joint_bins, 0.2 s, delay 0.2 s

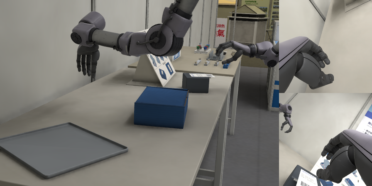R joints -44 46 74 1 69 31, 251 -461 986, 65 45 -61, 50 35 79, 32, tips 15 23 125, 23 70 125, 5 71 126, -13 71 122, -33 71 109. L joints 19 6 76 -147 69 131, 558 130 958, 0 0 -100, -73 69 0, 24, tips 15 -28 124, 22 -67 125, 5 -67 125, -13 -67 122, -32 -68 109. Torso joints 617. Base. Camera -346 1260 1242, 50 -83 -24, -85 -53 3

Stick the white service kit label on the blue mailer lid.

128 130 127 130 129 128 85 128 128 128 128 128 128 128 128 128 128 128 128 128 128 128 129 126 127 128 127 128 64 128 128 128 128 128 128 128 128 128 128 128 128 128 128 128 128 128 128 128
